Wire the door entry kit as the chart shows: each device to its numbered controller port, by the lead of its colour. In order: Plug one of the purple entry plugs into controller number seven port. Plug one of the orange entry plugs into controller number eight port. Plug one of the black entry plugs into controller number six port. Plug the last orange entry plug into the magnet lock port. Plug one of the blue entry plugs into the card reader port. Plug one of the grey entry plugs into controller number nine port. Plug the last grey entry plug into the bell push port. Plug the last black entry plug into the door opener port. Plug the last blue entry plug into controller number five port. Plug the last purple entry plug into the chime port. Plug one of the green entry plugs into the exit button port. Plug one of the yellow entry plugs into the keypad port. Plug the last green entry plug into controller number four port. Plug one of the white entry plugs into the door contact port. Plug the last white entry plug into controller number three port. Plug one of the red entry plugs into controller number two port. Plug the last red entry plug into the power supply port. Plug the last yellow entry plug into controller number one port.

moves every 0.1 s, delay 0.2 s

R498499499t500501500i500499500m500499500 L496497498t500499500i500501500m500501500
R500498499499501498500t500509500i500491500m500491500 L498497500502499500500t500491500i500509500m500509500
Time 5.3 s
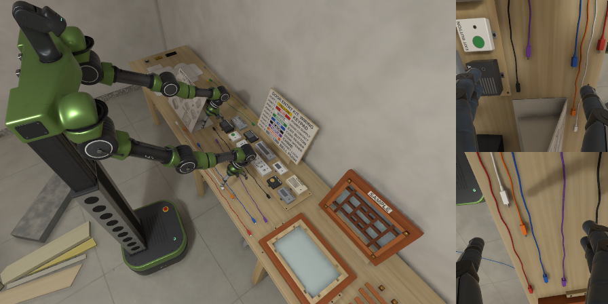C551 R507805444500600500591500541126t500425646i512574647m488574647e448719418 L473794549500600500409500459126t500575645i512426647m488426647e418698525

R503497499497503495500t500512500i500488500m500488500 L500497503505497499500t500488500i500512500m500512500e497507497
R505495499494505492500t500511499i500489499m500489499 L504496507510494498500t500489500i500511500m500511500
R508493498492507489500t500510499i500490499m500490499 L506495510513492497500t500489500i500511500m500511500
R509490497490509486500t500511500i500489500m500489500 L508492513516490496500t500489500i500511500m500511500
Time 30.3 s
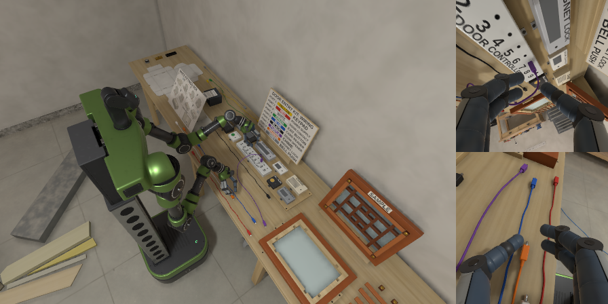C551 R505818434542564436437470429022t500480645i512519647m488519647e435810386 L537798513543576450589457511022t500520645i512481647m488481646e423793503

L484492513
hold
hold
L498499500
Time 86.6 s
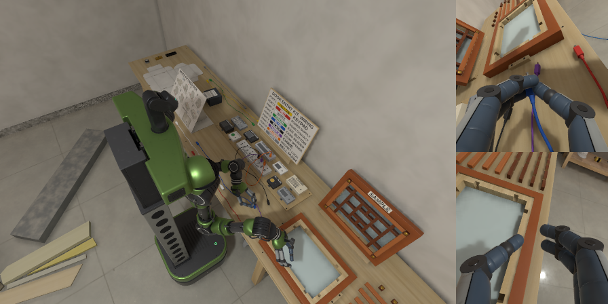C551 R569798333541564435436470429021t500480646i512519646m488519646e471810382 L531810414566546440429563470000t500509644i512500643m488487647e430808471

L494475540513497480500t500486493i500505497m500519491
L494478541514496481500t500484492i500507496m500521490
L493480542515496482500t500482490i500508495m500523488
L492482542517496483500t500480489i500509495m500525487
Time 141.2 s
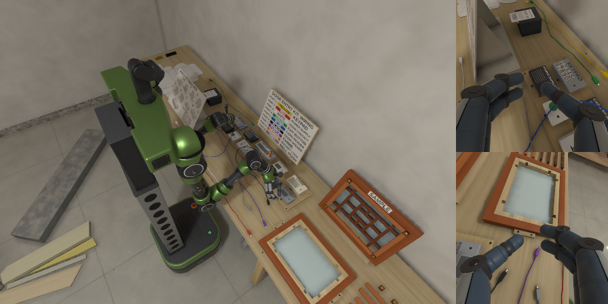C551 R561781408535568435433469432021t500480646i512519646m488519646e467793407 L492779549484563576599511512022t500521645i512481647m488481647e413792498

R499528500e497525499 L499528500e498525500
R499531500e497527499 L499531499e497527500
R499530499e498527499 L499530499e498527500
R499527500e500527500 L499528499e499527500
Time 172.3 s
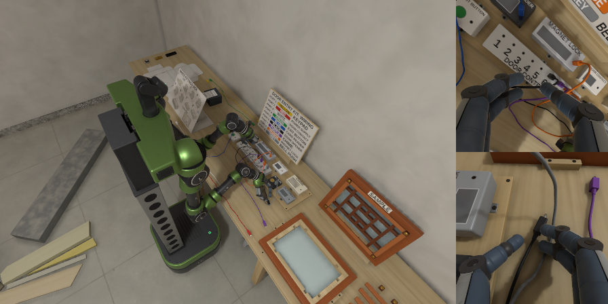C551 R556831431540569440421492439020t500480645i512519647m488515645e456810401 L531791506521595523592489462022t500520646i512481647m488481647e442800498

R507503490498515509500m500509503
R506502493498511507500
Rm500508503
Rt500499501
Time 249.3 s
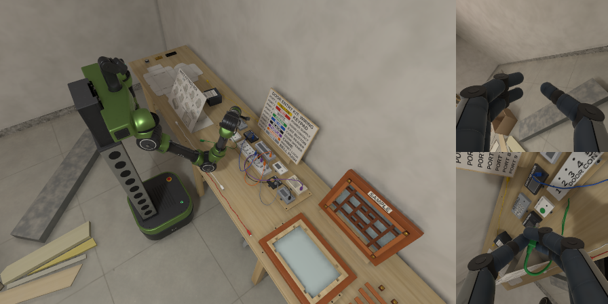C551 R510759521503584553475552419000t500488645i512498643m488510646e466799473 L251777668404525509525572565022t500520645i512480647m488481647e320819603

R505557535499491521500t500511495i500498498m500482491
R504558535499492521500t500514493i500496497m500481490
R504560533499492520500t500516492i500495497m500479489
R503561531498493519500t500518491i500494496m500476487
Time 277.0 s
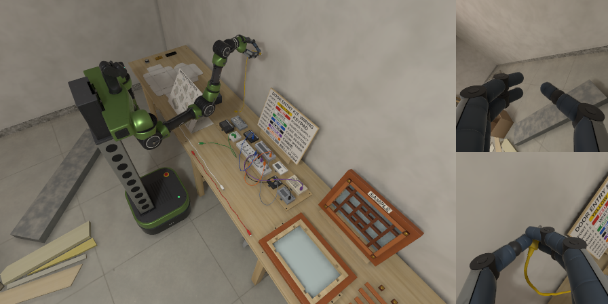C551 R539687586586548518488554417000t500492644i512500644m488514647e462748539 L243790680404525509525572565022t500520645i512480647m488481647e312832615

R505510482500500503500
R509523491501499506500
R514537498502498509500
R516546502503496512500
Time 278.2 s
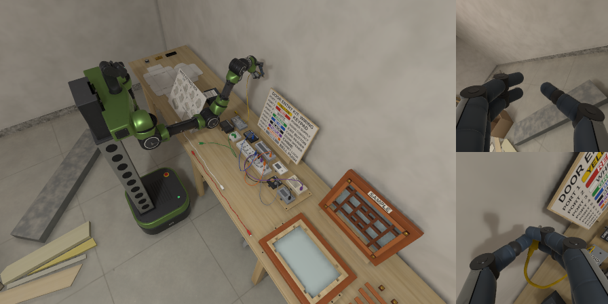C551 R548727586555576534475554419000t500492644i512500644m488514647e469763527 L243790680404525509525572565022t500520645i512480647m488481647e312832615

R494552501505492522500
R491551498505492523500
R489551495505493523500
R487550492505493523500
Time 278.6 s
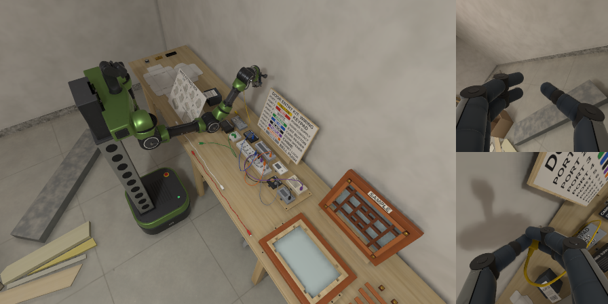C551 R546745588531585542469551420000t500492644i512500644m488514647e471768522 L243790680404525509525572565022t500520645i512480647m488481647e312832615

R484551489505492522500
R483550486506492522500
R481552484505492522500
R481553483505493523500t500507497i500497498m500483492
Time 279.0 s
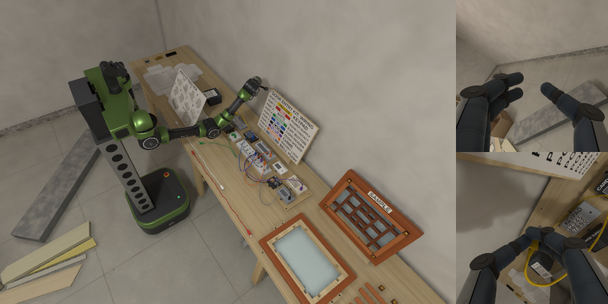C551 R541762585504587549463547420000t500492644i512500644m488514647e471777517 L243790680404525509525572565022t500520645i512480647m488481647e312832615

R480554483505493522500t500506498i500497499m500484493
R481555482505493521500i500498499
R481556482504493520500
R482557483504494518500i500498499
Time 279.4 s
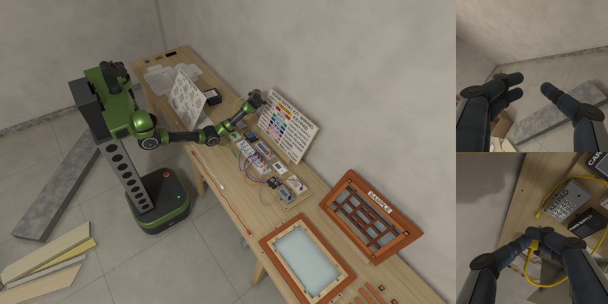C551 R534780580478582553459542419000t500491645i512500644m488514647e469787510 L243790680404525509525572565022t500520645i512480647m488481647e312832615

R484556485504495516500
R486554487503496513500
R489548489502497509500
R491543492
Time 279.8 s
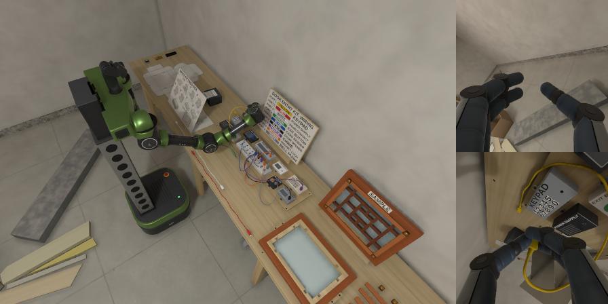C551 R528799575460574554456537418000t500491645i512500644m488514646e466796505 L243790680404525509525572565022t500520645i512480647m488481647e312832615

R494535495
R496529497
R498518498
hold
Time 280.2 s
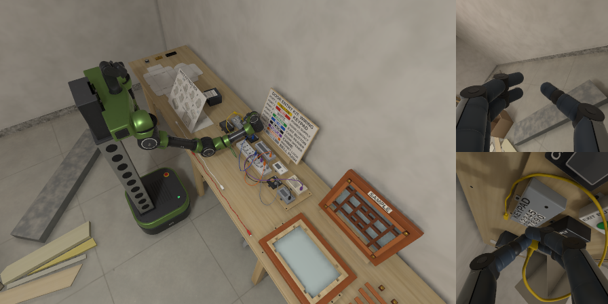C551 R526812574456571554456536418000t500491645i512500644m488514646e463802504 L243790680404525509525572565022t500520645i512480647m488481647e312832615

hold
hold
hold
R499502498502500496500
R499506498505500493500
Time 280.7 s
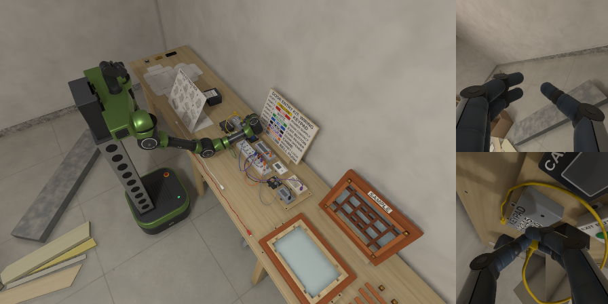C551 R525815573456572554456536418000t500491645i512500644m488514646e462803503 L243790680404525509525572565022t500520645i512480647m488481647e312832615

R499509498
R499509498503500496500
R500508499
R499508499
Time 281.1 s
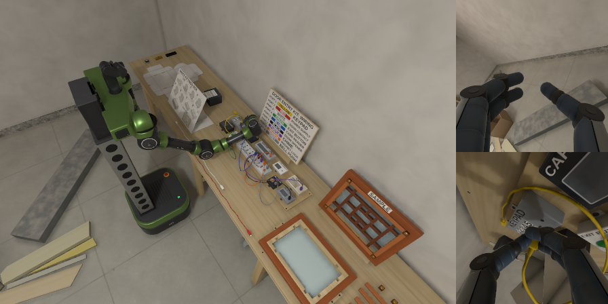C551 R525817573461572557458542419000t500491645i512500644m488514646e460807502 L243790680404525509525572565022t500520645i512480647m488481647e312832615

R499508499
R499508499
R499508499
R499508499t500510496i500496498m500484493
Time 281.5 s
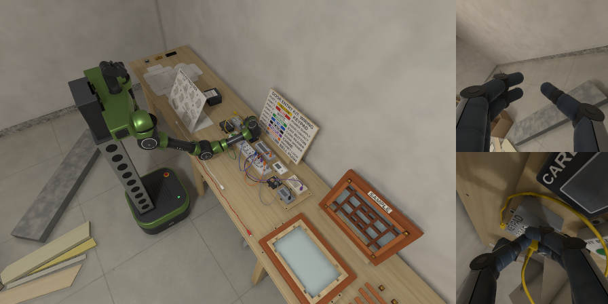C551 R525820573461572558459542419000t500491645i512500644m488513646e459807502 L243790680404525509525572565022t500520645i512480647m488481647e312832615

R499508499t500514494i500494497m500483493
R499509500t500517492i500493496m500482492
R498509500t500520490i500492495m500481491
Rt500522488i500490494m500479490
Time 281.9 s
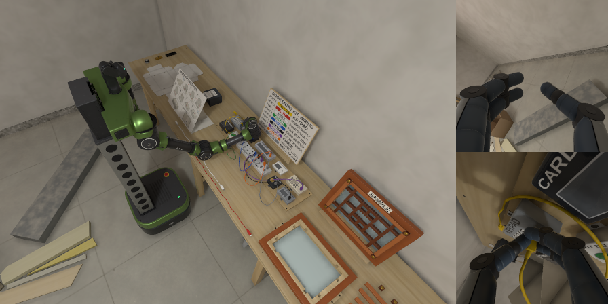C551 R525821573461572558459542419000t500491645i512498643m488511645e459808502 L243790680404525509525572565022t500520645i512480647m488481647e312832615

R499508500t500523487
R499506500t500522488m500478490
hold
R498507500
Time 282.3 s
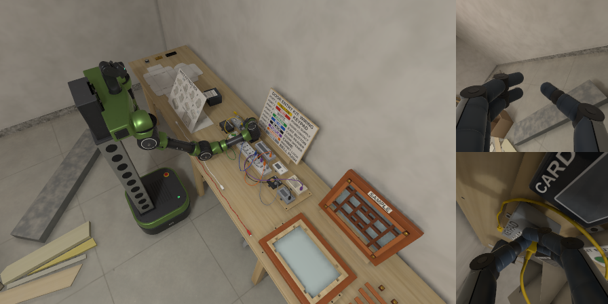C551 R525822573461572558459542419000t500491644i512496642m488511645e459808502 L243790680404525509525572565022t500520645i512480647m488481647e312832615

hold
R498506500
R499503500
R500499500
R500496500
R501495500
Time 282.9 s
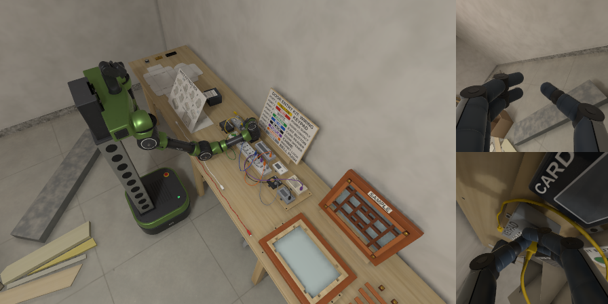C551 R525822573461572558459542419000t500491645i512496642m488512645e459808502 L243790680404525509525572565022t500520645i512480647m488481647e312832615

R500495500
R500495499
hold
hold
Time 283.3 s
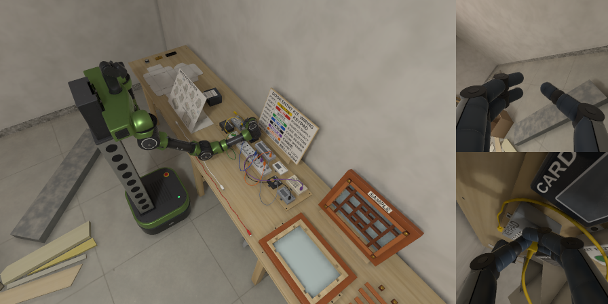C551 R525822573461572557459542419000t500492644i512496642m488513646e459808502 L243790680403525509525572565022t500520645i512480647m488481647e312832615

hold
Rt500514493i500494497m500484493 L499502499502499497500
R500497499t500503499i500499500m500496499 L499504499504498495500
Rt500499500i500501500m500501500 L499505499506496492500
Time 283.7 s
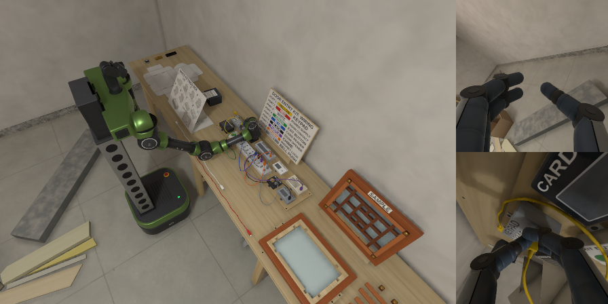C551 R525822573461572557459542419000t500492644i512496642m488513646e459808502 L243790680404525509525572565022t500520645i512480647m488481647e312832615

R500499499t500498500i500502500m500501500 L499505499508496489500
Rt500497499i500503499m500502499 L499506499510495486500
R500500498t500495500i500508501m500504499 L499506499511494485500
R503492494t500492501i500516503m500508500 L499506499512493484500
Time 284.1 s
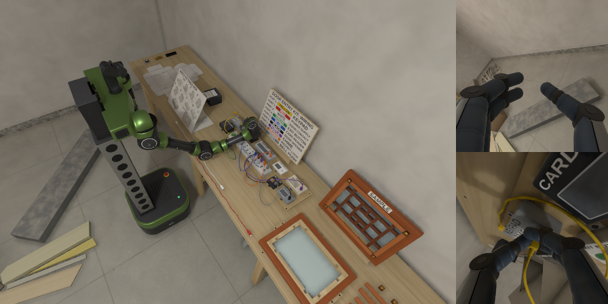C551 R525821573461572558459542419000t500490645i512498642m488516647e459808502 L243792680406533507529565571022t500520645i512480647m488481647e310831617

R506482489t500493501i500516504m500506500 L499505499512493484500
R509470485t500495501i500512503m500501501 L499505499511494484500
R510462483t500497500i500507502m500497500 L499505499510495486500
R508457487 L499505499509495488500
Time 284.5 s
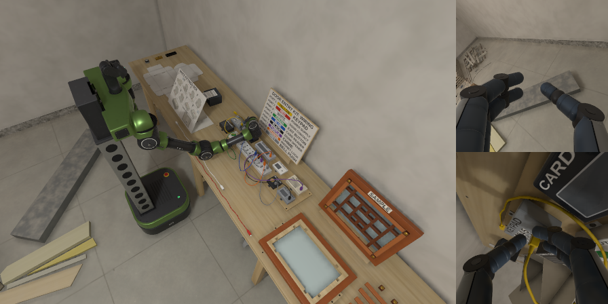C551 R527818571461572558459542419019t500482645i512513645m488523646e461806501 L243795680413549506533549581022t500520645i512480647m488481647e307829619

R504458492 L499505499508495489500
R501462496i500501500 L499504499507496491500
R500469498i500501500m500499500 L499504499505497493500
R500479498 L499502498503499495500
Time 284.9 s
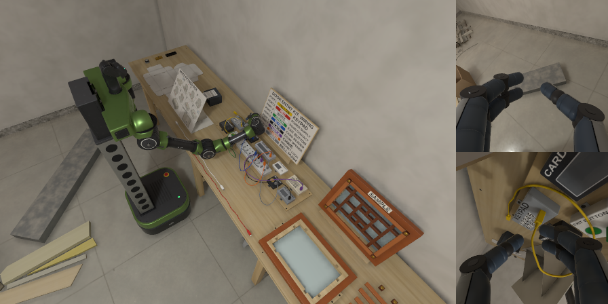C551 R529804568461572558459542419021t500480645i512518647m488520647e465800500 L243797680420560507534535587022t500520645i512480647m488481647e304828619

L499501498
L499500498501500499500
R499499499 L500499499
hold
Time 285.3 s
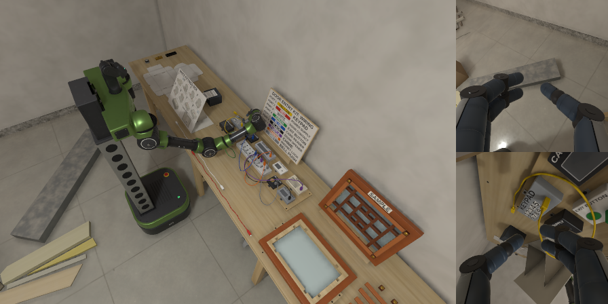C551 R529798567461572557459542419021t500480645i512519647m488519647e467798501 L243798680424564507534531589022t500520645i512480647m488481647e303828619

hold
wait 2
R500495499e501494500 L499495499e501496500
R500487499e501487500 L499487499e501488500
R500477499e501478500 L499478499e500479501
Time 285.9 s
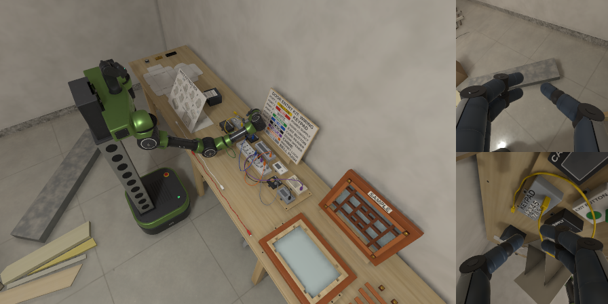C551 R529798567461572558459542419021t500480645i512519647m488519647e466798501 L243798680424564508534530589022t500520645i512480647m488481647e303828619

R499470499e501473500 L500471499e499473503
R499468498e502471501 L500468499e499471503
R499469499e501471500 L500469499e500471503
R500473499e500472500 L500473499e501473500
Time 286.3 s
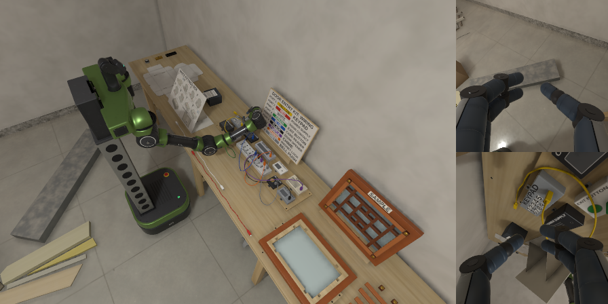C551 R529790568461572558459542419021t500480645i512519647m488519647e467790501 L243791680424564508534530589022t500520645i512480647m488481647e303820619

R500480499e499476500 L499480498e503478496
hold
hold
hold
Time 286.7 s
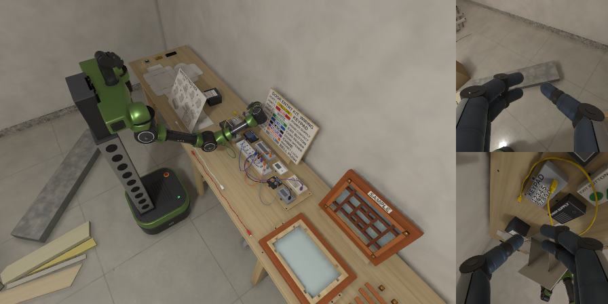C551 R529782568461572558459542419021t500480645i512519647m488519647e467782501 L243782680424564508534530589022t500520645i512480647m488481647e303812619

hold
B500499500
L500499499 B499495500
R499499498 B498489500
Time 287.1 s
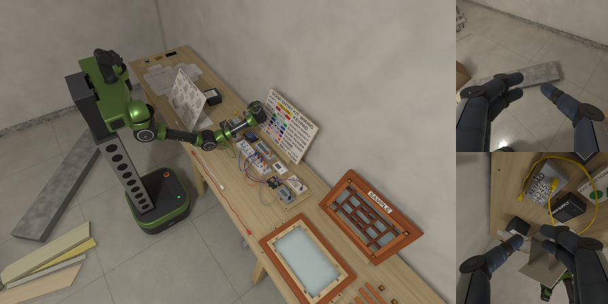C551 R529782568461572557459542419021t500480645i512519647m488519647e467782501 L243782680424564508534530589022t500520645i512480647m488481647e303812618

B497482500
B497475500
B496469500
B494463500
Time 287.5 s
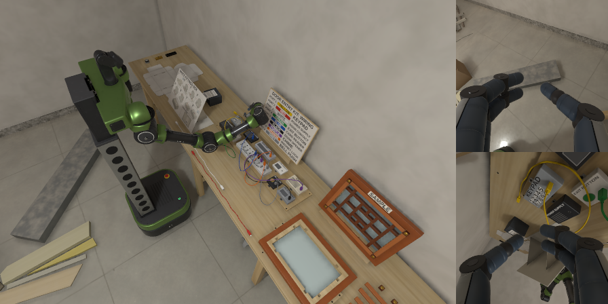C551 R532781561461572557459542419021t500480645i512519647m488519647e470782494 L246782674424564507534530589022t500520645i512480647m488481647e306812611

B493458500
B493453500
B493448500
B492443500
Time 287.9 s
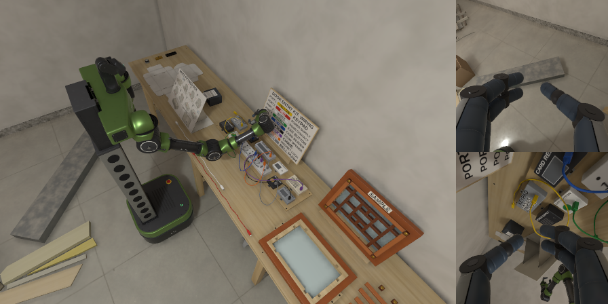C551 R539781544461572557459542419021t500480645i512519647m488519647e477782477 L253782657424564508534530589022t500520645i512480647m488481647e314812595

B491440501
B490437501
B490434500
B490431500
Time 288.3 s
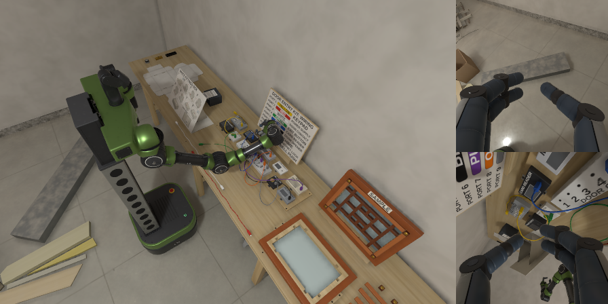C551 R550782520461572557459542419021t500480645i512519647m488519647e488782453 L264782632424564507534530589022t500520645i512480647m488481647e324812570

B490430500
B489429500
B489429500
B489429500
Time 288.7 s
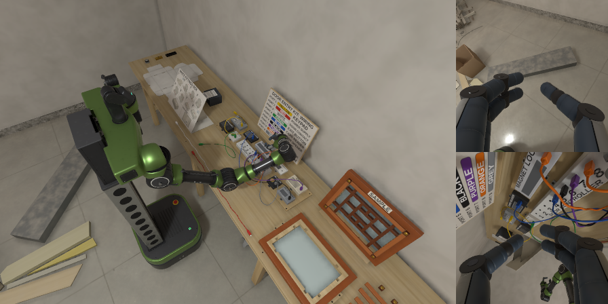C551 R563782491461572557459542419021t500480645i512519647m488519647e500782424 L276782603424564507534530589022t500520645i512480647m488481647e337812542

B490431500
B490432500
B490434500
B491437501
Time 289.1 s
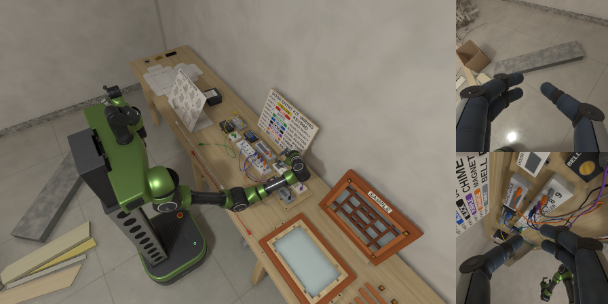C551 R576782462461572557459542419021t500480645i512519647m488519647e513782396 L289782575424564508534530589022t500520645i512480647m488481647e349812513

B491441501
B492445500
B492449500
B493454500
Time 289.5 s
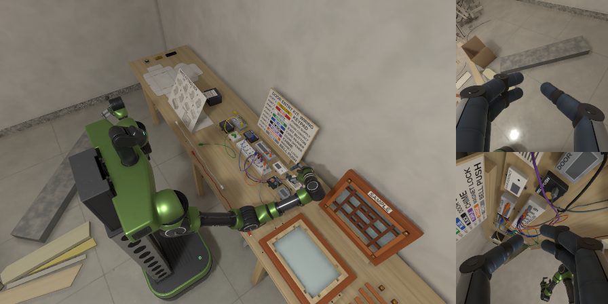C551 R587782438461572558459542419021t500480645i512519647m488519647e524782371 L300781550424564507534530589022t500520645i512480647m488481647e360812489

B494459500
B495465500
B496471500
B497477500
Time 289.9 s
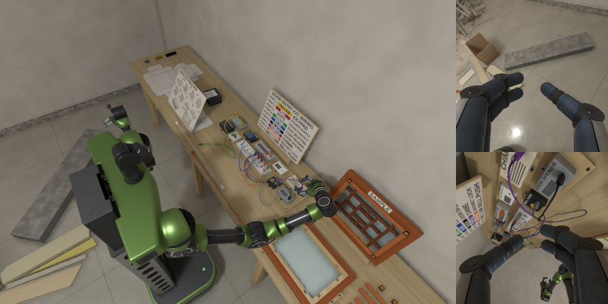C551 R594782421461572558459542419021t500480645i512519647m488519647e531782354 L307781533424564507534530589022t500520645i512480647m488481647e368812471

B497483500
B498490500
hold
hold
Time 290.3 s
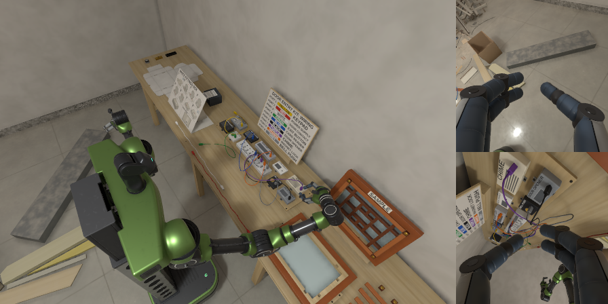C551 R597782413461572558459542419021t500480645i512519647m488519647e535782347 L311781525424564508534530589022t500520645i512480647m488481647e371812464

hold
hold
hold
L501499498
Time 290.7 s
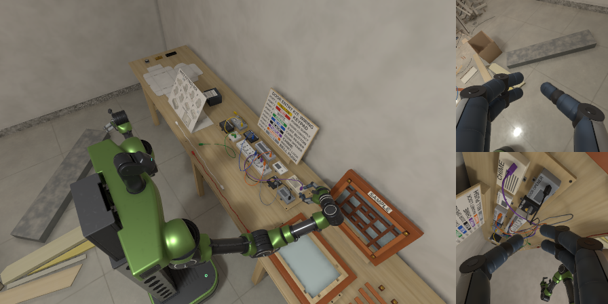C551 R597782414461572557459542419021t500480645i512519647m488519647e535782347 L310782526424564507534530589022t500520645i512480647m488481647e371812464

L510501499
L521503501
L534505502
L544506503
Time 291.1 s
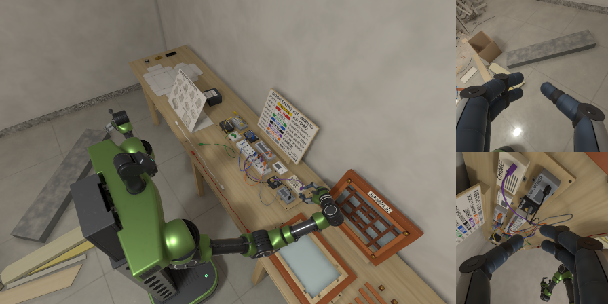C551 R597782414461572557459542419021t500480645i512519647m488519647e535782347 L313782526424564507534530589022t500520645i512480647m488481647e373813464

L554507503
L561507504
L565507504
L567507505
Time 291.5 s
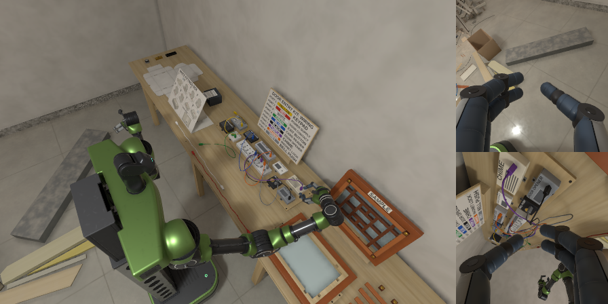C551 R597782414461572557459542419021t500480645i512519647m488519647e535782347 L330785528424564508534530589022t500520645i512480647m488481647e382816463

L567506505
L567506505
L567506504
L567506504
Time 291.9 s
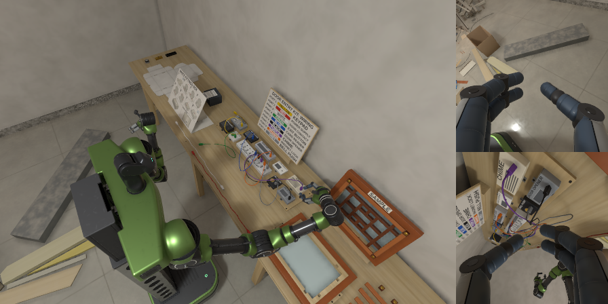C551 R597782414461572557459542419021t500480645i512519647m488519647e535782347 L353787530424564507534530589022t500520645i512480647m488481647e393817462

L568506505
L568506505
L567506505
L567507505
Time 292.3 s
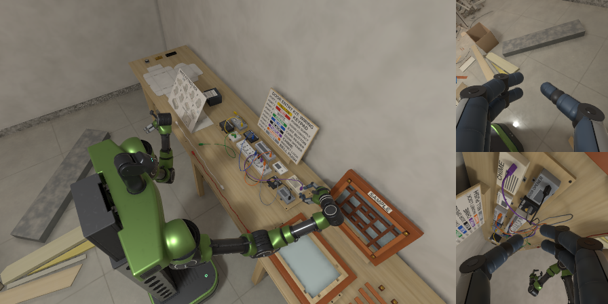C551 R597782414461572557459542419021t500480645i512519647m488519647e535782347 L376789531423564507534530589022t500520645i512480647m488481647e404818461

L567508505
L567509505
L567511505
L566512505
